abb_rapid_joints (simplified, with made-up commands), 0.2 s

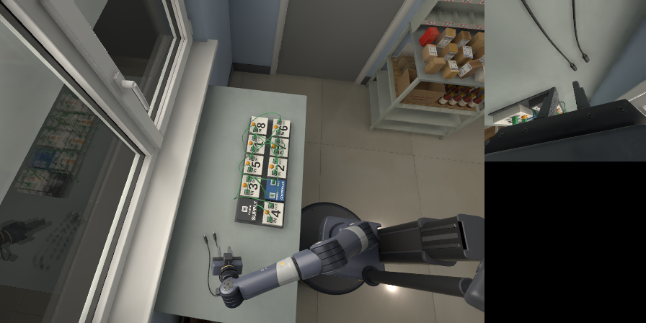R joints -28 48 46 -40 88 -65, 641 141 871, 27 -59 -76, 96 16 22, 32. Torso joints 277. Base. Camera 554 168 1935, 6 -37 -93, -99 -14 -1
MoveAbsJ [-27.6,48.4,45.8,-40.3,88.4,-65.2], v10, fine, tool0;
g_MoveTo 31.8;
Set_torso [277.4];
Set_base [0.0,0.0,0.0];

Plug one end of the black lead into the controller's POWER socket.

MoveAbsJ [-27.8,52.0,44.3,-46.3,87.9,-75.7], v150, fine, tool0;
